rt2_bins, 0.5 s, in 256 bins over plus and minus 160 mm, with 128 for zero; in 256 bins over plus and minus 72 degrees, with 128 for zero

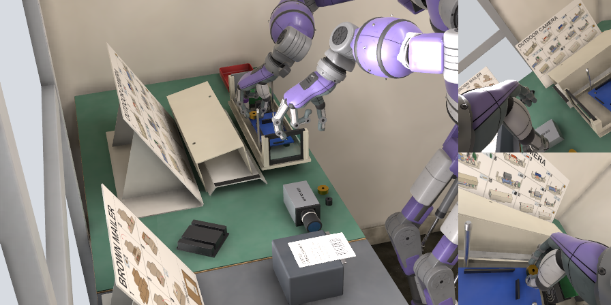R 507 -139 39, 1 -1 -100, 85 -52 1, 20, tips 16 28 125, 24 62 126, 6 64 125, -10 40 66. L 474 156 146, 0 0 -100, -100 1 0, 75, tips 15 -2 125, 24 -92 126, 6 -92 125, -10 -40 66. Base. Camera 908 1471 959, -17 -83 -53, -97 24 -6

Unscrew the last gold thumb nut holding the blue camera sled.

0 128 128 128 128 129 225 249 128 136 126 127 123 126 128 124 126 128 128 124 128 128 128 128 128 128 56 128 128 128 128 128 128 128 128 128 128 128 128 128 128 128
